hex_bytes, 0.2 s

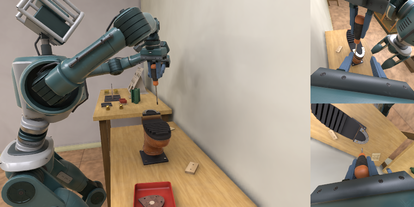R -4 87 921, 5 98 17, -84 -6 54, 27. L -3 91 1017, -23 62 -75, -96 0 29, 50. Base. Camera 469, -1 23 97, 100 3 0

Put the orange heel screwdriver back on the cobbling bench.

7BD85A80A79C6FFAF3FFF8008008008008008008AB800800800
